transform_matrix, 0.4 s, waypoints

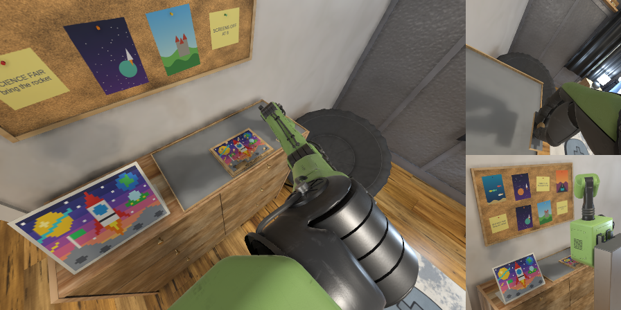R 427 -650 75, -2 -5 -100, -31 -95 5, 5, tips 15 37 124, 23 57 125, 6 57 125, -10 41 63. Base. Head -40 52. Camera 109 -48 712, 47 -39 -79, -64 -77 0
matrix: 0.951 -0.308 -0.015 0.427 -0.308 -0.950 -0.050 -0.650 0.001 0.053 -0.999 0.075; gripper: 0.005; thumb: 0.015 0.037 0.124; index: 0.023 0.057 0.125; middle: 0.006 0.057 0.125; ring: -0.010 0.041 0.063
base: 0.000 0.000 0.000
head: -0.696 0.908

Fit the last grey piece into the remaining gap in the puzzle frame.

matrix: 0.990 0.126 0.063 0.435 0.136 -0.970 -0.200 -0.632 0.036 0.207 -0.978 0.078; gripper: 0.001; thumb: 0.015 0.039 0.123; index: 0.023 0.055 0.125; middle: 0.006 0.056 0.125
